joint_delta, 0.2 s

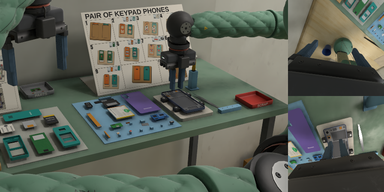R joints 102 62 -93 123 -81 94 -96, 632 -281 62, 0 0 -100, -39 -92 0, 21. L joints 120 65 -83 120 -61 112 -118, 550 327 303, 0 0 -100, 0 -100 0, 110. Torso joints 489. Camera -111 798 604, 58 -71 -41, -77 -64 3

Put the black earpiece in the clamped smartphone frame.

R509473500534514492565500
